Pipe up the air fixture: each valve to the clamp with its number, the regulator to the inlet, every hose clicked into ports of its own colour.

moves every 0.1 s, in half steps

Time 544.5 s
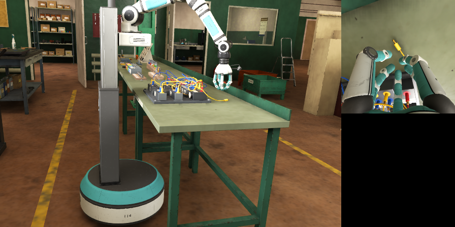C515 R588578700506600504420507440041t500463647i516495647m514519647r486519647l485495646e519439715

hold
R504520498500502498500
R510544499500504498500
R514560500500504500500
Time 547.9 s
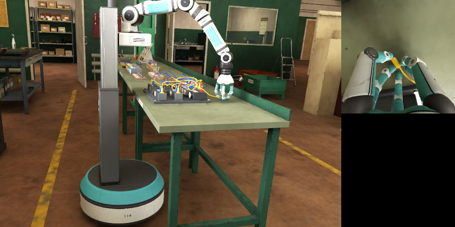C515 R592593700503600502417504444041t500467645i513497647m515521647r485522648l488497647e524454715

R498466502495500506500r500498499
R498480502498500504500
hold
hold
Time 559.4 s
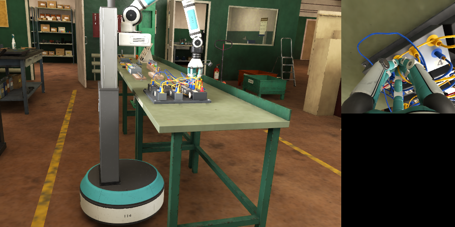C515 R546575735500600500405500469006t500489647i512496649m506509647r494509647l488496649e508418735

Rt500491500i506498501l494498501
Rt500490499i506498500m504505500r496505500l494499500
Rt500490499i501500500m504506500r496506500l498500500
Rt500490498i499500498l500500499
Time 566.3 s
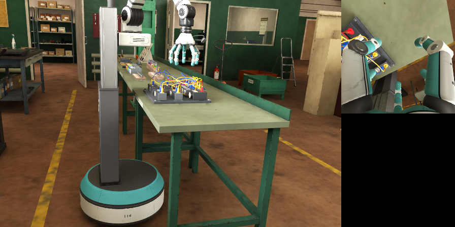C515 R522536643500600500405500469123t500431647i566479647m540556647r459556647l434478647e474402698

done
